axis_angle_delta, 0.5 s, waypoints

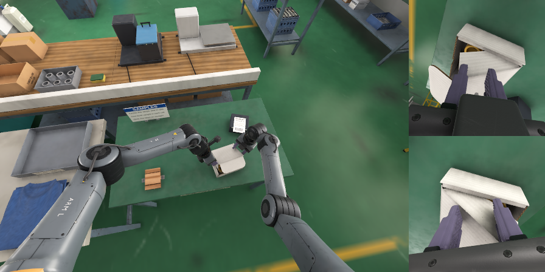R 558 -199 910, -6 23 -97, -71 -70 -12, 48. L 479 -46 955, -2 -36 -93, 87 44 -19, 29. Base. Head 0 63. Camera 223 0 1746, 45 0 -89, 0 -100 0

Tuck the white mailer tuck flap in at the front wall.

right position: 0.0 0.1 -0.2; rotation: -0.97 -0.09 -0.23 0.5; gripper: 4.7
left position: 1.0 -8.5 2.0; rotation: -0.90 -0.14 -0.41 11.7; gripper: 7.5
base: 0.0 0.0 0.0
head: -0.1 0.0
